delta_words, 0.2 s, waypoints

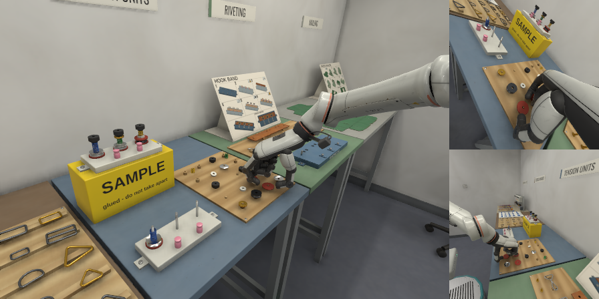R 155 432 663, 0 100 0, -98 0 21, 27, tips 23 33 155, 23 100 156, 9 62 105, -14 57 94, -30 55 84. Camera 441, 2 42 91, 100 -5 0

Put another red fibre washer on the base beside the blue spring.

R right 0 tipaway 0 close 9t501507500i501495500m500500499r500500500l500501499
